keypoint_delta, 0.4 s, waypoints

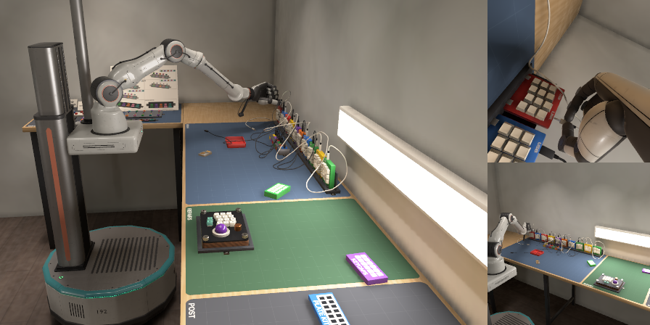R 217 522 2360, 97 22 -9, 10 -4 99, 0, tips 25 54 155, 29 76 157, 9 64 88, -14 61 79, -31 59 72. Base. Camera 659, 0 35 94, 100 -1 0

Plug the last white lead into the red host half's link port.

R501501500501501500501501500t503515492i501487492m500500500r500500499l501500500 B500500500
